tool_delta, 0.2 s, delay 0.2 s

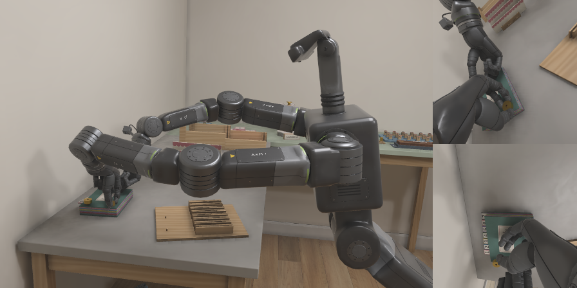R -323 409 1140, -66 32 -68, 22 95 23, 13, tips 15 33 124, 23 61 125, 6 61 125, -10 40 66, -21 39 60. L -289 433 1049, 0 100 1, -8 1 -100, 11, tips 19 -34 123, 25 -62 125, 3 -58 123, -10 -41 57, -22 -41 51. Base. Camera 477, 1 23 97, 100 -4 0

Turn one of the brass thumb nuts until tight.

R499514505502500500508t500500500i500500500m501516502r500500500l500499500 L499499500499500505489t496465482i496521491m502516491r499499499l500499500 B500500500
